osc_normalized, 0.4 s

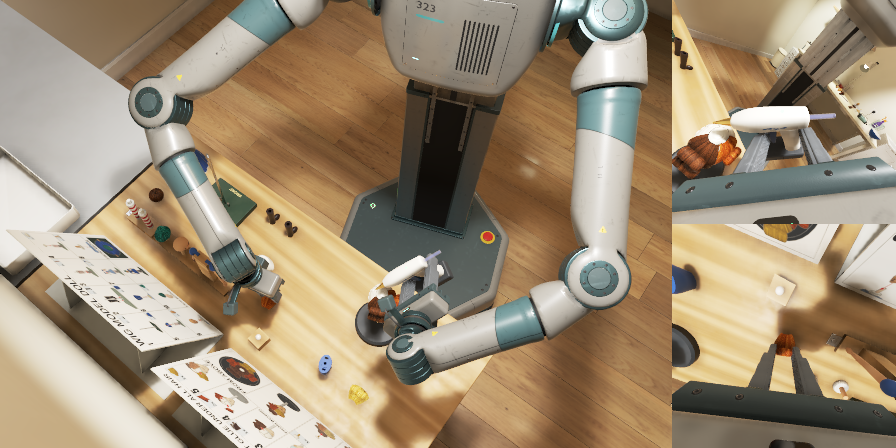R 516 -277 44, -16 10 -98, -13 -99 -8, 29. L 417 47 204, -88 -12 -45, -43 58 69, 48. Base. Camera 978 92 1423, -44 -18 -88, -32 95 -3

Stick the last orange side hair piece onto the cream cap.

[-0.044, 0.240, 0.176, 0.386, -0.171, 0.511, 0.68, 0.002, 0.334, 0.025, 0.000, 0.000, 0.000, 0.25, 0.000, 0.000, 0.000]
